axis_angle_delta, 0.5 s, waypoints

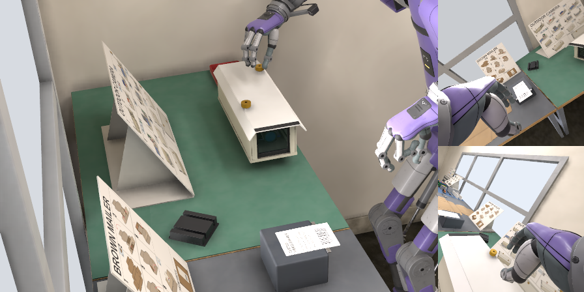R 470 -97 185, 33 33 -89, 76 47 45, 42, tips 15 18 124, 24 75 125, 6 75 125, -10 40 66. L 345 461 206, 0 -3 -100, -100 2 0, 42, tips 15 -19 124, 24 -75 125, 6 -76 125, -10 -40 66. Base. Camera 908 1471 959, -17 -83 -53, -97 24 -6

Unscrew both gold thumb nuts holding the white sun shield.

right position: 0.0 0.0 0.0; gripper: 4.2; thumb: 0.0 0.0 0.0; index: 0.0 -0.1 0.0; middle: 0.0 0.0 0.0; ring: 0.0 0.0 -0.1
left position: 8.2 -12.3 -3.8; rotation: -0.56 -0.07 -0.82 21.7; gripper: 4.2; thumb: 0.0 0.0 0.0; index: 0.0 0.0 0.0; middle: 0.0 0.1 0.0; ring: 0.0 0.0 0.0
base: 0.0 0.0 0.0
